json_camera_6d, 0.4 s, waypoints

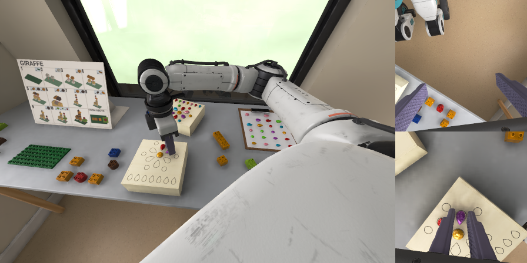R -98 60 475, 0 70 72, 42 65 -63, 23. L -397 144 95, 0 70 72, -80 44 -42, 128. Base. Head -37 46. Camera 467, 0 -70 -72
{"right": {"position": [-0.098, 0.060, 0.475], "rotation": [0.909, -0.299, 0.290, 0.416, 0.654, -0.632], "gripper": 0.023}, "left": {"position": [-0.397, 0.144, 0.095], "rotation": [0.606, 0.571, -0.554, -0.796, 0.435, -0.421], "gripper": 0.128}, "base": [0.000, 0.000, 0.000], "head": [-0.650, 0.801]}

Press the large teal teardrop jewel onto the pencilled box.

{"right": {"position": [-0.036, 0.007, 0.473], "rotation": [0.916, -0.287, 0.279, 0.400, 0.661, -0.635], "gripper": 0.023}, "left": {"position": [-0.397, 0.144, 0.095], "rotation": [0.606, 0.571, -0.554, -0.796, 0.435, -0.421], "gripper": 0.128}, "base": [0.000, 0.000, 0.000], "head": [-0.649, 0.801]}
